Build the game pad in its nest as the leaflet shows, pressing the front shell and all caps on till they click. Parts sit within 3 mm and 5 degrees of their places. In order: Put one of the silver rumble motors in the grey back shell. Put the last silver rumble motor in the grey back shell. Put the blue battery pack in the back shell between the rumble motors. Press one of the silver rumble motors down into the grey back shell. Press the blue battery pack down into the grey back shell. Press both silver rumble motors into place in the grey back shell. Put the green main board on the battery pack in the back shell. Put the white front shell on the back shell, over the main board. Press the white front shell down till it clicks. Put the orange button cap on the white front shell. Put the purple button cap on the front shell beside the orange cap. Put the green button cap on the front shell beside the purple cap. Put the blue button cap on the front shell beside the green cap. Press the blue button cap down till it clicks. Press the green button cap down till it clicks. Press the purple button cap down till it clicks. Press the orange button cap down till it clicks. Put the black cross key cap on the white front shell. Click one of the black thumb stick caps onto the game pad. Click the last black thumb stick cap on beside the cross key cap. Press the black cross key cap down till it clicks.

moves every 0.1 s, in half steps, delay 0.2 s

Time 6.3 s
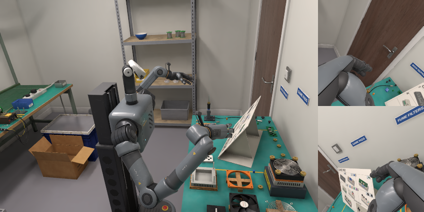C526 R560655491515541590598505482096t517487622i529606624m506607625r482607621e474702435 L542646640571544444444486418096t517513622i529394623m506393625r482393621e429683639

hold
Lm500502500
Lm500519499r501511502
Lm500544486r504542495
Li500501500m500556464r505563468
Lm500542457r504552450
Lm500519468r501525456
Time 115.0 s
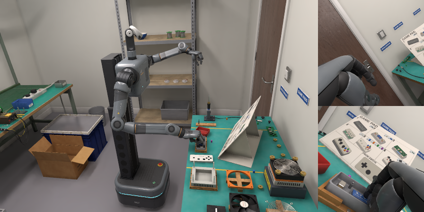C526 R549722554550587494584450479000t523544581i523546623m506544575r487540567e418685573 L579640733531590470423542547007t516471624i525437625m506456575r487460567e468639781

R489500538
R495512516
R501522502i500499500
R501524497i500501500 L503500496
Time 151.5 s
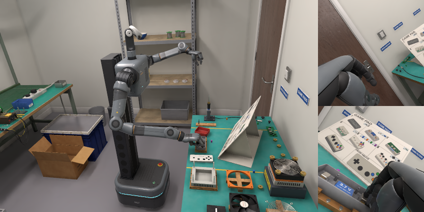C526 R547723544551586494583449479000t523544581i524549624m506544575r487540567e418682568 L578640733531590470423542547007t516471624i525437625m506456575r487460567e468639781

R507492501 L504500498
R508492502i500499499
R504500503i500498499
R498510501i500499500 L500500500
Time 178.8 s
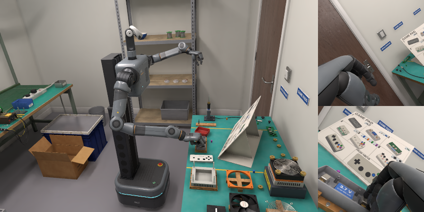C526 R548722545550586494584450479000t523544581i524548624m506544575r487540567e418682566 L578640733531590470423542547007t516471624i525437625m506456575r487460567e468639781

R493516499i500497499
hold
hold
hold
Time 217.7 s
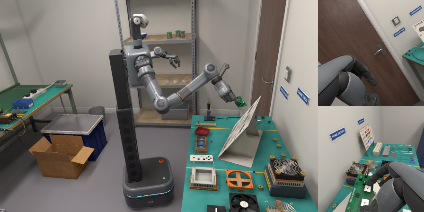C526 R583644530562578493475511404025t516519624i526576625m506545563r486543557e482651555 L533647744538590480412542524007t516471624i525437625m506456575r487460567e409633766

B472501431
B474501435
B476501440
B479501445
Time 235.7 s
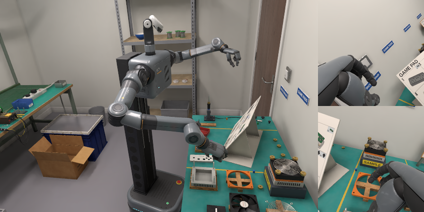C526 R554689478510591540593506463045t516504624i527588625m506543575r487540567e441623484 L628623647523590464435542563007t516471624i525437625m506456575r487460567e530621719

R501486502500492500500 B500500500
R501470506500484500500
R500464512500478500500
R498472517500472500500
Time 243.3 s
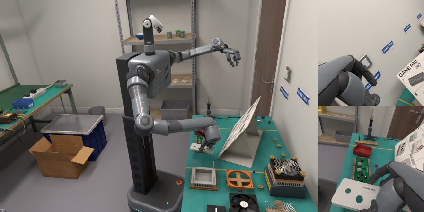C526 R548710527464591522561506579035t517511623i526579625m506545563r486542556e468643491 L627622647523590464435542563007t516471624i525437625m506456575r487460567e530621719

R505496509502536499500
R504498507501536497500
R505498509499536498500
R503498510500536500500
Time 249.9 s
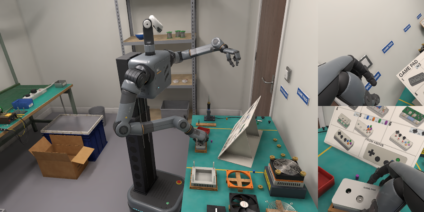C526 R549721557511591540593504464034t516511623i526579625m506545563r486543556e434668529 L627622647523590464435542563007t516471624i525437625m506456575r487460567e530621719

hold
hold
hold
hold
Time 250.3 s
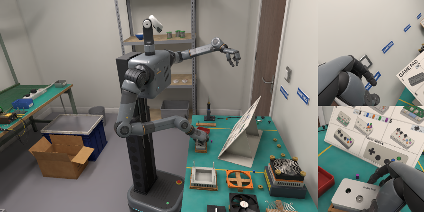C526 R550721557510591541593506464035t517510624i526579625m506545563r486543556e435668528 L627622647523590464435542563007t516471624i525437625m506456575r487460567e530621719

Rt501508500i499492499
Rt499500500i500499500
Rt500499500i500501500
Rt500498500i500501500
Rt500498500i500501500
R500500500t500497500i500502500
Rt500495500i501508500m500499504r500498504
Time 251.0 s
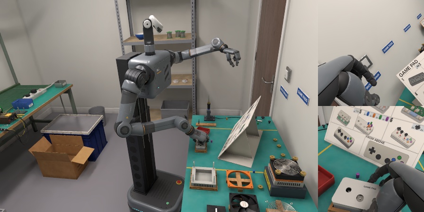C526 R550722557509591541593506464038t517508624i527581625m506545563r486543556e435668528 L627622648523590464435542563007t516471624i525437625m506456575r487460567e530621719

Rt501497500m500499507r500497506
Rt500498500i500505500m500498507r500498507
Ri500501500m500500506r500499506
R500492500m500501505r500500505
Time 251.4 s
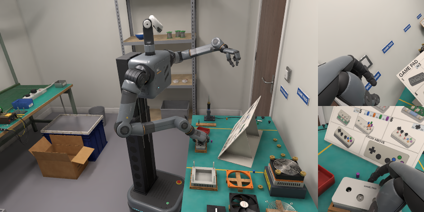C526 R550722557509591541593506464045t517504624i527588625m506543568r487541561e435668528 L627622648523590464435542563007t516471624i525437625m506456575r487460567e530621719

R500478500
R506464494
R516456487m500500501
R520460482
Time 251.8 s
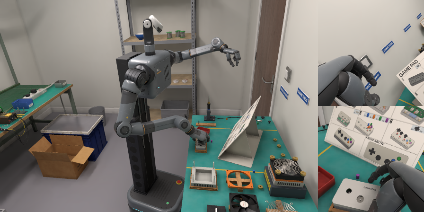C526 R550719557509591541593506464046t517504624i527588625m506544574r487540567e435667528 L627622647523590464435542563007t516471624i525437625m506456575r487460567e530621719

R518468483e519496476
R512480489
hold
hold
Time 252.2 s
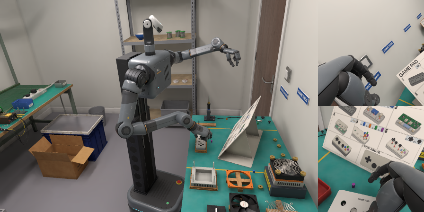C526 R554711554509591541593506464046t517504624i527588625m506544575r487540567e438667523 L628622647523590464435542563007t516471624i525437625m506456575r487460567e530621719

hold
hold
R500486500
R500474500
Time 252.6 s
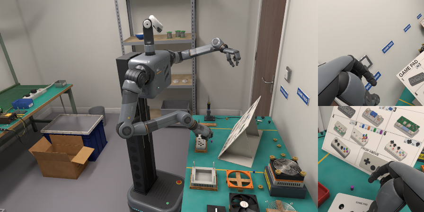C526 R554710554509591541593506464046t517504624i527588625m506544575r487540567e439667523 L627622648523590464435542563007t516471624i525437625m506456575r487460567e530621719

R500474500
R500486500
R500502500
R500514500
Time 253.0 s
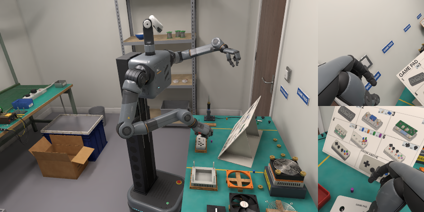C526 R554706554509591541593506464046t517504624i527588625m506544575r487540567e439667522 L627622648523590464435542563007t516471624i525437625m506456575r487460567e530621719

R500512500
hold
hold
hold
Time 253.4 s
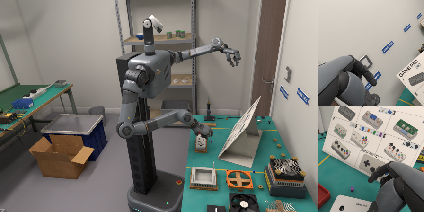C526 R554708554509591541593506464046t517504624i527588625m506544575r487540567e439667523 L627622647523590464435542563007t516471624i525437625m506456575r487460567e530621719

Rt516508501i501509499m500500505r500500501
Rt544533495i502524494m500511531r500501518
Rt556557478i504538485m500554550r499523545
Rt538574460i505543475m500597528r494573546
Rt501571456m500597495r491599513
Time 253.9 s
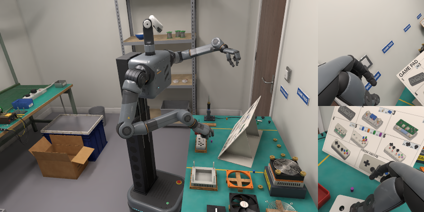C526 R554708554509591541593506464036t569543613i530619616m506571620r487548600e439667523 L627622647523590464435542563007t516471624i525437625m506456575r487460567e530621719

Rt486545470m500560476r492580486
Rt483522487i500503496m500512492r497530486
Rt494503500i499490510m500493505r500505496
Rt494489508i496461526m500455520r502480512
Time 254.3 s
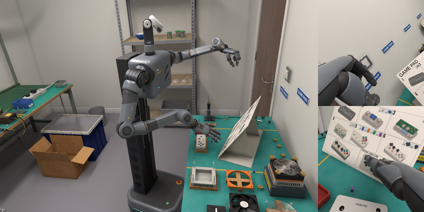C526 R554708554509591541593506464029t564599576i533640599m506650605r479638602e439667523 L627622647523590464435542563007t516471624i525437625m506456575r487460567e530621719

Rt489474512i492429527m500414500r506431510
Rt477461508i492419514m500409465r508408477
Rt466454497i495444501m500442455r506428453
Rt475468495i497472495r502470454
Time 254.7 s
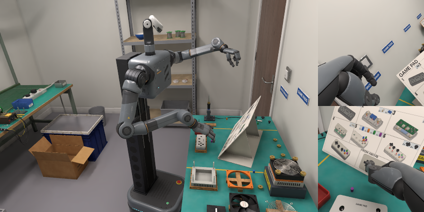C526 R554708554509591541593506464000t551578587i526575629m506562611r485570614e439667523 L627622648523590464435542563007t516471624i525437625m506456575r487460567e530621719

Rt485483495
Rt491494495i500502501m500499494r500500493
R500498500t492495495i501510504m500500495r500500498
R503482501499498494500t492495496m500500496
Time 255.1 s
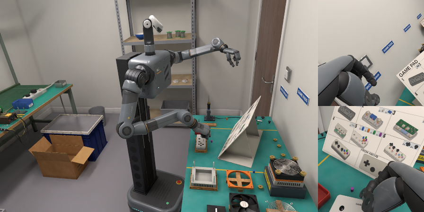C526 R554708554509591541593506464000t535548587i523538620m506544579r487540568e439667523 L627622647523590464435542563007t516471624i525437625m506456575r487460567e530621719

R506462503496494489500t493496495
R523454504494486485500t493495495
R541456500493478483500t494495494i501513505
R559470495492472486500t494494495i501514505
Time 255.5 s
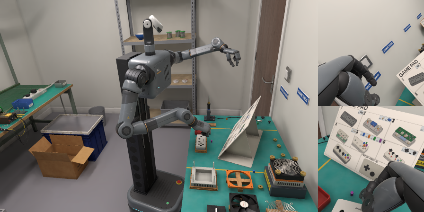C526 R558700554514591539596497471000t535547586i523536619m506544575r487540567e440666521 L627622648523590464435542563007t516471624i525437625m506456575r487460567e530621719

R569486492491468489500i501515506
R564496492491466489500t495494495i501516507
R553502493491468489500t495494495i501517507
R537504496492468486500t495494495i501517507
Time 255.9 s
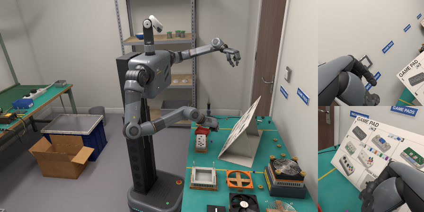C526 R570698553514592537599488492000t535545586i523535619m506544575r487540567e453663510 L628622647523590464435542563007t516471624i525437625m506456575r487460567e530621719

R520508496493468483500t496494496
R503512496495470482500t496494495
R488516500496470480500
R473520501497472479500
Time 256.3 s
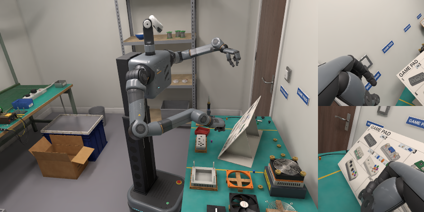C526 R575700552517592535595476519000t533541582i523547624m506544575r487540567e460656502 L627622648523590464435542563007t516471624i525437625m506456575r487460567e530621719

R462522502497472479500t498499498i500502500
R453522505499472478500t498500498i500499499
R452522508502472478500t497500498i500498499
R458518512504476482500t497501499i500498500
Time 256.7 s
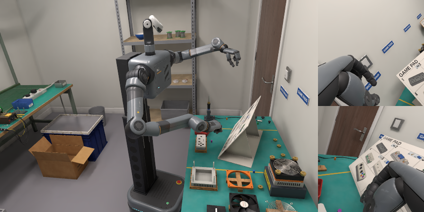C526 R567704553524589538584461538000t530541581i524550624m506544575r487540567e457647494 L627622648523590464435542563007t516471624i525437625m506456575r487460567e530621719

R469514506502482487500i500497499
R474512507501486490500t498502499
R472510499501486490500t498502499i500499500e587398471
R463510500501484490500t497502499e565426485
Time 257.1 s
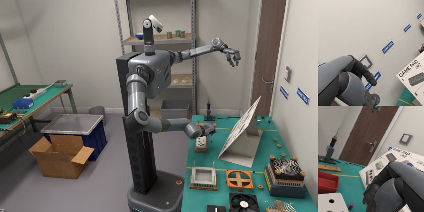C526 R561707555528586542574453547000t527542581i524547624m506544575r487540567e467629483 L627622647523590464435542563007t516471624i525437625m506456575r487460567e530621719

R456510504502480492500e538458495
R459508513503482494500i500499500
R470502512503486496500
R484502509501492497500t499501500i500499500
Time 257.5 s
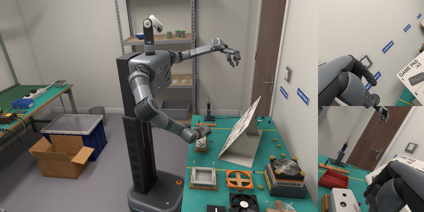C526 R553708556529584547565447555000t525543581i524548624m506544575r487540567e476618481 L627623648523590464435542563007t516471624i525437625m506456575r487460567e530621719

Ri500499500
hold
hold
hold
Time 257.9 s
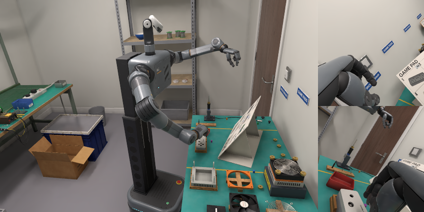C526 R551709557528583548562446557000t524544581i524547624m506544575r487540567e477618481 L627622647523590464435542563007t516471624i525437625m506456575r487460567e530621719

hold
hold
R501498502
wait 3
R500504500495500503500
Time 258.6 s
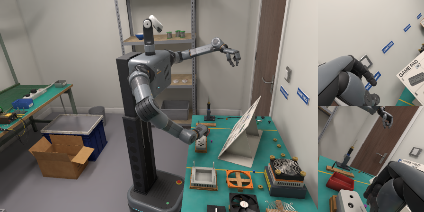C526 R551708557528583548562446557000t524544581i524547624m506544575r487540567e477618481 L627622647523590464435542563007t516471624i525437625m506456575r487460567e530621719

R501506502488500507500
R502506504483498511500
R504506503480498513500
R504506503477498513500
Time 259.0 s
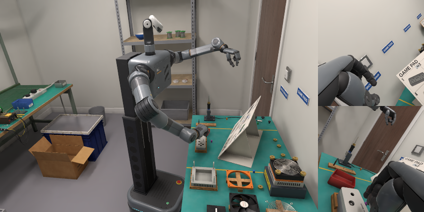C526 R552710557522589540564455562000t524544581i524547624m506544575r487540567e476618481 L627622647523590464435542563007t516471624i525437625m506456575r487460567e530621719

R500506504477496513500
R501506502479496512500
R503508501479498512500
R504510500479500512500
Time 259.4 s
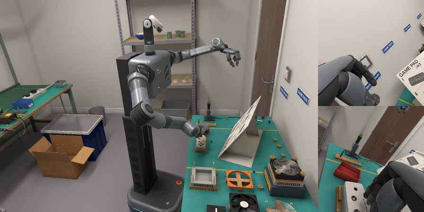C526 R552711558514595528566470569000t524544581i524547624m506544575r487540567e468626483 L627622648523590464435542563007t516471624i525437625m506456575r487460567e530621719

R503510501479500512500
R503516501486498508500
R501522502493498504500
hold
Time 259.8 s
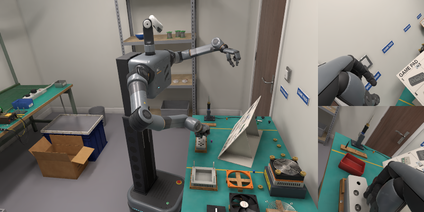C526 R552715557506599514567486573000t524544581i524547624m506544575r487540567e468632485 L627622648523590464435542563007t516471624i525437625m506456575r487460567e530621719

R500506500
hold
hold
R497506499
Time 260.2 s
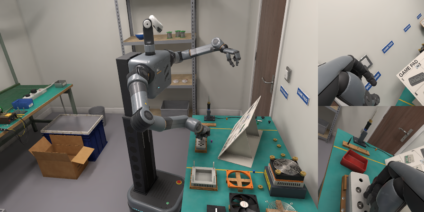C526 R552716557505599514567486573000t524544581i524547624m506544575r487540567e469634486 L627622647523590464435542563007t516471624i525437625m506456575r487460567e530621719

R497514499
R497518499
R496520497
R498522496
